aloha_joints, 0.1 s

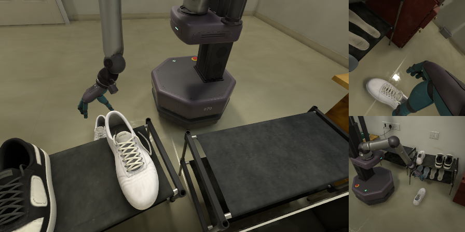R joints -11 73 26 93 49 -37 -49, 543 257 301, 0 0 -100, 99 11 0, 93, tips 15 -7 125, 21 101 126, 4 101 125, -13 101 122, -27 98 106. Torso joints 296. Camera 379 800 825, -22 -63 -74, -96 26 5
[-0.198, 1.268, 0.447, 1.631, 0.861, -0.638, -0.847, 0.97, 0.015, -0.007, 0.125, 0.021, 0.101, 0.126, 0.004, 0.101, 0.125, -0.013, 0.101, 0.122, -0.027, 0.098, 0.106, 0.296]

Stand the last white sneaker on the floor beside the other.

[-0.259, 1.120, 0.475, 1.724, 1.003, -0.638, -0.920, 0.97, 0.015, -0.007, 0.125, 0.021, 0.101, 0.126, 0.004, 0.101, 0.125, -0.013, 0.101, 0.122, -0.028, 0.101, 0.104, 0.296]
